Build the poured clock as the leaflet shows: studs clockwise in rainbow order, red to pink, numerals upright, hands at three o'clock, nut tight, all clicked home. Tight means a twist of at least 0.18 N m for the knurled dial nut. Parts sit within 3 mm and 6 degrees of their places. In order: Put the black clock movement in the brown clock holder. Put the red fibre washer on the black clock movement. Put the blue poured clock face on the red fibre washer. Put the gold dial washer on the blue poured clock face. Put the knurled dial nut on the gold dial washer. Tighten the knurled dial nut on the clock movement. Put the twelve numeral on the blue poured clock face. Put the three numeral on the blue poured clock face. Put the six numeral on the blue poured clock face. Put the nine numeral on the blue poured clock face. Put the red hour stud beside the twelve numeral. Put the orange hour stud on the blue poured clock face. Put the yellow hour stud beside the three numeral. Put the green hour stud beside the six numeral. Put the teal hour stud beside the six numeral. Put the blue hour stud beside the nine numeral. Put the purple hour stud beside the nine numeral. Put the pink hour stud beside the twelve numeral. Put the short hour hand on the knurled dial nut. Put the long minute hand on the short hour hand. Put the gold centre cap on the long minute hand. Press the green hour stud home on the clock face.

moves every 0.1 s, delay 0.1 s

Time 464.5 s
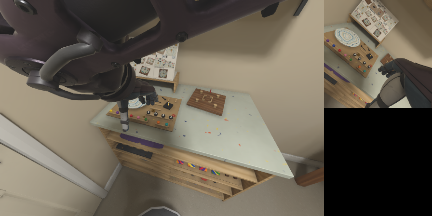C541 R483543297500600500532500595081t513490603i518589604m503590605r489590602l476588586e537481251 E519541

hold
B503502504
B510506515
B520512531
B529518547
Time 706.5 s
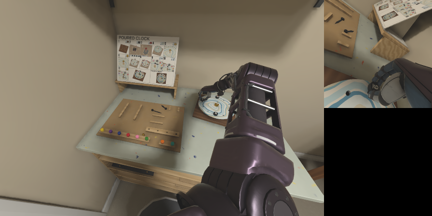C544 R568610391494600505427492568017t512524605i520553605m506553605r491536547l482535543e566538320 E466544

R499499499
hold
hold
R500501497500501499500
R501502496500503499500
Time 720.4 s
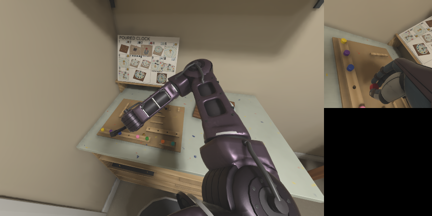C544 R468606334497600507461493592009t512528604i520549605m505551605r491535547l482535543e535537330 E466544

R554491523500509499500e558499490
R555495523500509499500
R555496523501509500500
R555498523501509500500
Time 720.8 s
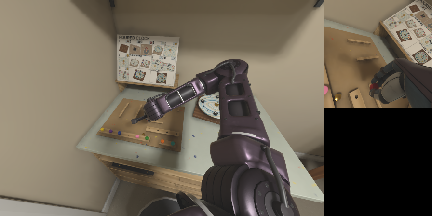C544 R487603342498600507472493596009t512528604i520549605m505551605r491535547l482535543e558538325 E466544

R555499523500509499500
R555500523500509499500
R555500524500509499500
R555499524501509500500
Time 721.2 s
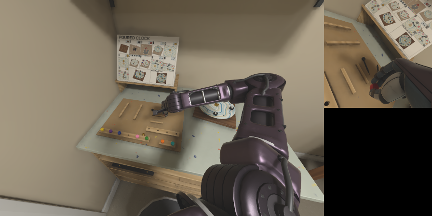C544 R512603353499600507485493599009t512528604i520549605m505551605r491535547l482535543e579545313 E466544

R555499524501509500500
R555499524500509499500
R555499524500509499500
R555499524500509499500
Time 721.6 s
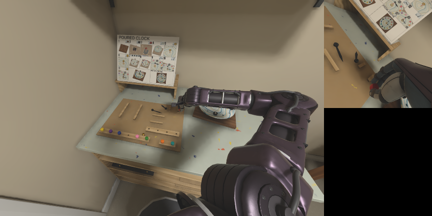C544 R531603362500600507495493600009t512528604i520549605m505551605r491535547l482535543e591552301 E466544

R555500523501509500500
R555500523501509499500
R555500524501509499500
R555499525500509499500
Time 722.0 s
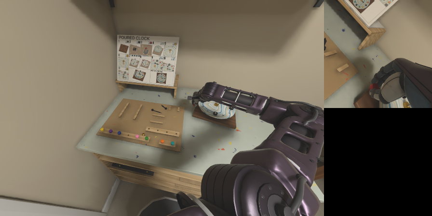C544 R554603372501600507508493599009t512528604i520549605m505551605r491535547l482535543e596555293 E466544

R554499524500509500500
R554499524500509500500
R555499524501509499500
R554499524501509499500
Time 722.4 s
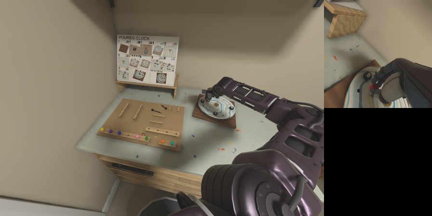C544 R576603381501600507520493598009t512528604i520549605m505551605r491535547l482535543e596555293 E466544

R554500524501509499500
R553503524500509499500
R553507523500509499500
R544510520501508499500
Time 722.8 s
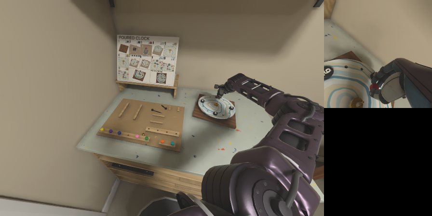C544 R598605391502600506531494595009t512528604i520549605m505551605r491535547l482535543e592552299 E466544

R531514514501506499500
R517513508501504499500
hold
R500501501
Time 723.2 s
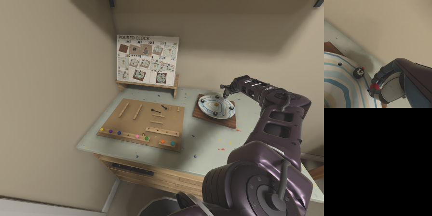C544 R607609395503600507537493593009t512528604i520549605m505551605r491535547l482535543e587552305 E466544

hold
hold
hold
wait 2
R497499498
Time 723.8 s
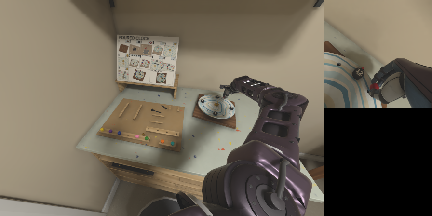C544 R607609395503600507537492593009t512528604i520549605m505551605r491535547l482535543e587552305 E466544

hold
hold
R499499499
hold
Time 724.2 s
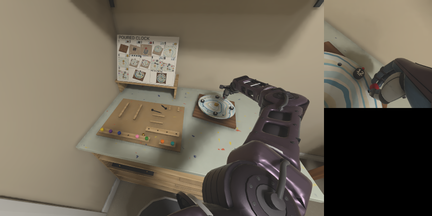C544 R607609395503600507537492593009t512528604i520549605m505551605r491535547l482535543e587552305 E466544

Rt502520492i498489496m500490495r500501500
R499502498t503523490i498487495m500489494
R499504497501500501500t503524490m500488494
R499505498
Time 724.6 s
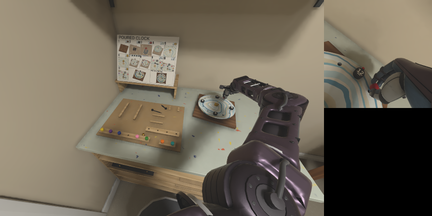C544 R607610395503600507537492593009t512528604i521548605m506551605r491536547l482535543e587552305 E466544

R499503498
hold
hold
hold
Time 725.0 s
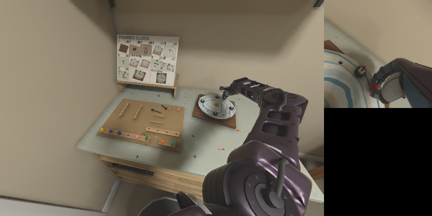C544 R607611395502600508537492592009t511528604i521547605m506551605r491536547l482535543e587552305 E466544

R498501499t505525489
R498503499499500499500
R498504498
R499505499
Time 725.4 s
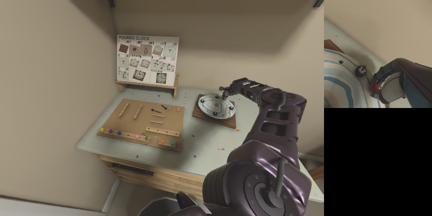C544 R607612395503600507537492593008t511529604i521547605m506551605r491536547l482535543e586552306 E466544

R499507499
R499508499
R499510499
R499511499t506524489i496489495
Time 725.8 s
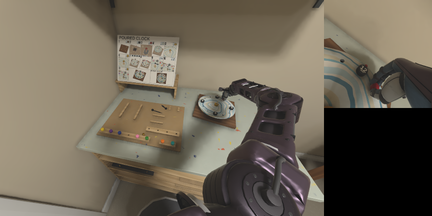C544 R607613395503600507537492593008t511529604i521547605m506552605r491536547l482535543e586553307 E466544

R499510499
R499501500t504523490m498488495
hold
hold
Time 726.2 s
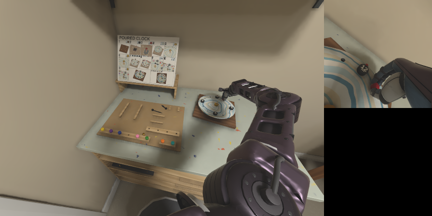C544 R607613395503600507537493593008t511529604i520548605m505552605r491536547l482535543e586552307 E466544

hold
hold
hold
R499500499
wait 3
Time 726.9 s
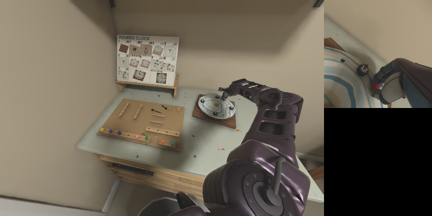C544 R607613395503600507537493593008t511529604i520548605m505552605r491536547l482535543e586552306 E466544

R499499499
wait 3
Rt504519493i498491497m500491497
Rt501507498i499497499m500497499
Rt500499500i500501500m500501500
Rt500497500i500503500m500503500
Rt500495500i500505500m500505500
Rt501493500i500509500m500508500r500500503l500500502
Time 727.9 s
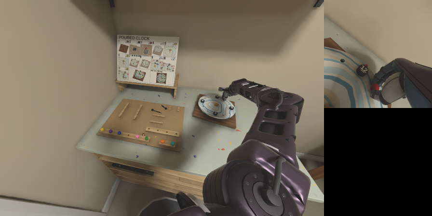C544 R607613395503600507537493593013t510526604i520550605m505554605r491536547l482535543e586552306 E466544

Rt502492500i500508500m500504500r500499503l500499503
Rt503493501i500505500r500498506l501498505
Rt503494501m501499500r500499504l500499503
R499495498r500500503l500500503
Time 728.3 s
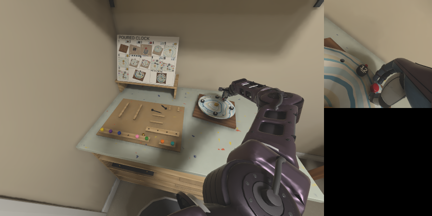C544 R607613395503600507537493593026t512520604i520558605m505559605r491534551l482533547e586552306 E466544

R497489496500499500500r500500502l500500501
R487483489500492500500t500501500l500500501
R473479481500484500500t499503500r500500502l500500501
R462482472500477500500
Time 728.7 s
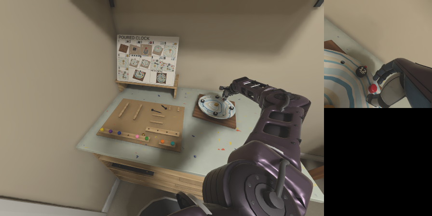C544 R604609392503600507531493595029t514517605i520558605m506558605r491534554l482533548e592552299 E466544

R454488466500474500500r500500501l501500501
R450495464500472501500t500501500
R449498463500472501500t500501500e514509472
R449500464500473501500e510510477
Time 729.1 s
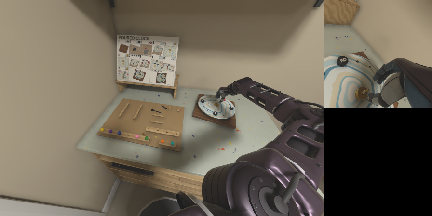C544 R586605380501600508497492600026t513520605i520558605m506558605r491534555l482533550e599555286 E466544

R449500464499473501500
R448501464499472501500
R449501464499472500500
R449500464499472501500e503504491
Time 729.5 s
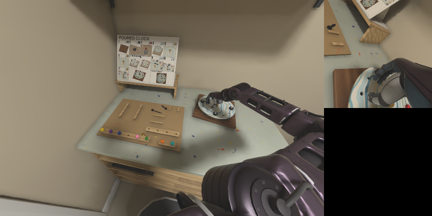C544 R567605366498600508461492592026t513520605i520558605m506558605r491534555l482533550e602557279 E466544

R449500464499472501500
R449500464499472501500
R449501464499473500500
R448501464499473500500e497499509
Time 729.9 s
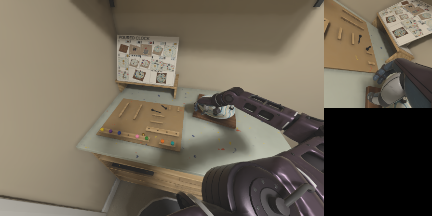C544 R547605352495600506430492571026t513520605i520558605m506558605r491534555l482533550e602557279 E466544

R448500465499473501500e495501513
R449500465499472501500
R449501465499472501500
R449502464499472500500
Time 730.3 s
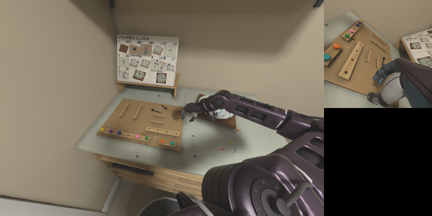C544 R528605338494600504409492541026t513520605i520558605m506558605r491534555l482533550e600556285 E466544

R449503464499473500500
R451506465499473500500
R454510467499475501500
R463515474499479501500
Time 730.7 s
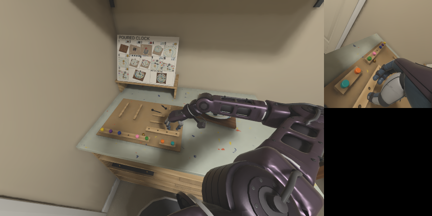C544 R508606325493600501400493505026t513520605i520558605m506558605r491534555l482533550e592552299 E466544

R476517484499484501500
R488512492
R496505496500497500500
hold
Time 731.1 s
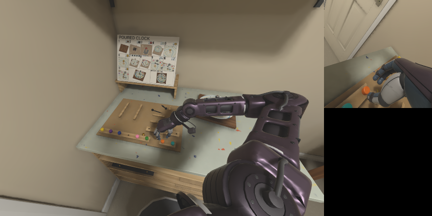C544 R500612319492600499401492487026t513520605i520558605m506558605r491534555l482533550e587552306 E466544

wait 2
R499500500
hold
R499500501
hold
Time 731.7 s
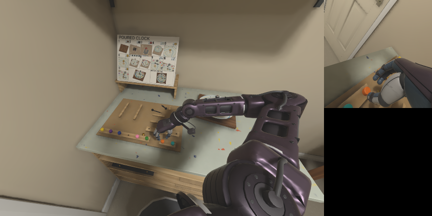C544 R500612319492600499401492487026t513520605i520558605m506558605r491534555l482533550e586552306 E466544

R500500500
hold
hold
R499500499
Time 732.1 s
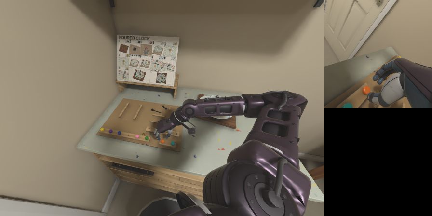C544 R500612319493600499401492487026t513520605i520558605m506558605r491534555l482533550e587552306 E466544

R498505499500499500500
R498514498
R498519498
R498517498
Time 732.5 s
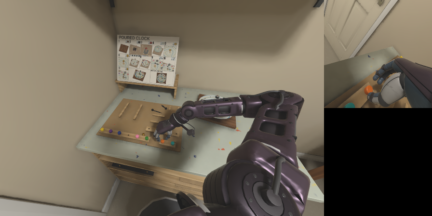C544 R500617319493600499401492486026t513520605i520558605m506558605r491534555l482533550e585552307 E466544

R499511499
R499505499
hold
Rt500505500i500495500m500495500
hold
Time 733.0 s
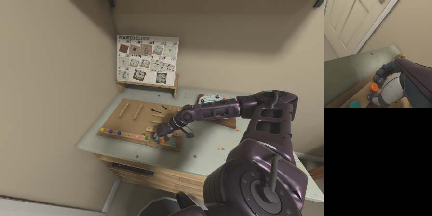C544 R500619318492600499401492486025t513521605i520558605m506558605r491534555l482533550e584553308 E466544

Ri500495500m500495500
Rt500505500i500494500m500495500
Rt500505500i500495500m500495500
Rt500505500i500494500m500495500
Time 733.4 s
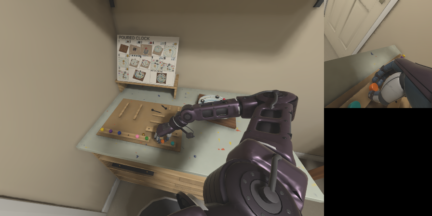C544 R500619318493600499401492486015t513525605i520552606m506552605r491534555l482533550e584553308 E466544

Rt500501500i500494500m500499500
Rt500508497i499496498m499497498
Rt501515495i498494497m499494497r500500498l500500498
Rt502521492i498493496m499491496
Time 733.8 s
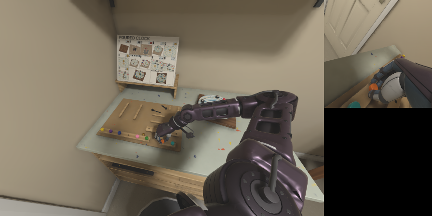C544 R500619318493600499401492486011t513526605i520549605m505550605r491534555l482533549e584553308 E466544

Ri498492497r500500497
Rl501500498
Rt502518494i498491497r500500498
Rr500500498l501500498
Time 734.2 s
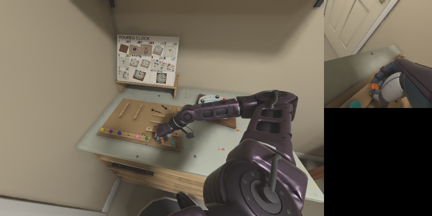C544 R500619318492600499401492486010t513528604i520550605m505550605r492534552l482533547e584553308 E466544

hold
Rt501517494r500500498l500500498
hold
R499498499
R499496499r500501498l500501499
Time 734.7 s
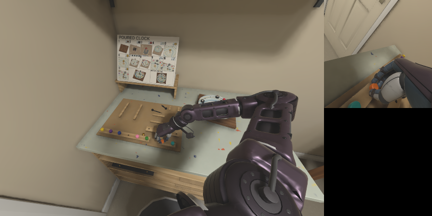C544 R500619318492600499401492486010t513528604i519549605m505550605r492534550l482533544e584553308 E466544

R499494500
R499492500
R499488499
R505482502500503500500r500501499l500501499
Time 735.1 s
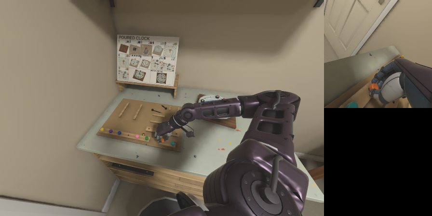C544 R500616318492600499401492486010t513528604i519549605m505550605r492535548l482534544e585552307 E466544

R517476509500509500500
R531477518500515500500
R541483524500519500500e527508460
R547490528500520500500e525513459
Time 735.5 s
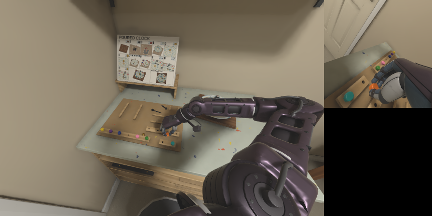C544 R513607326492600501401492507010t513528604i519549605m505550605r492536547l482535543e594553296 E466544

R549494529500520500500
R550497530500520499500
R550499529500520499500
R550500530500520499500
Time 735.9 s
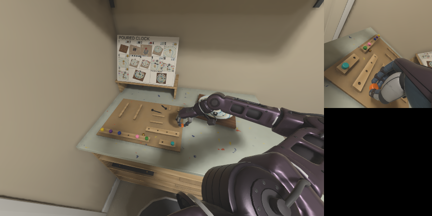C544 R533606338492600502406492534010t513528604i519549605m505550605r492536547l482535543e601557282 E466544

R550500530500520499500e506507482
R550500531500520499500
R551500531501521499500t500517494i499490496
R550500530501521499500
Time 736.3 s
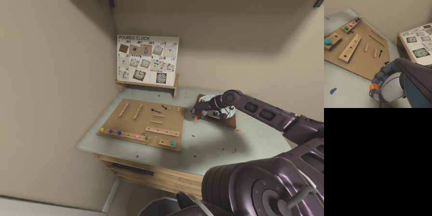C544 R551606349493600504417492556010t513528604i520549605m505550605r492536547l482535543e603559277 E466544

R550500530501520499500
R549500530500520499500
R550499532500520499500e497501509
R549499531500520499500
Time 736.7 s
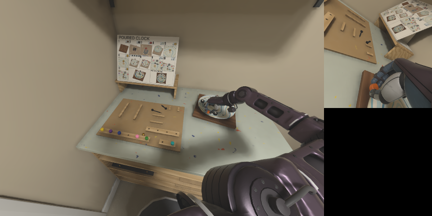C544 R571606361494600505436492576009t512527604i520548605m505550605r492536547l482535543e603559277 E466544

R549499531501520499500
R549500530501521499500
R549500531501521499500
R549501531500520498500
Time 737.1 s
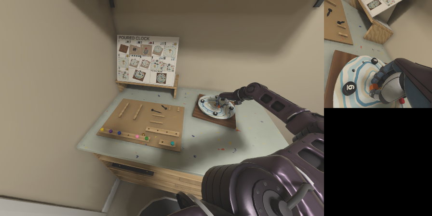C544 R592606373495600507460492591009t512527604i520548605m505550605r492536547l482535543e600558283 E466544

R547503531500519498500
R540506527500518499500
R530509520501514499500
R518507512501509498500
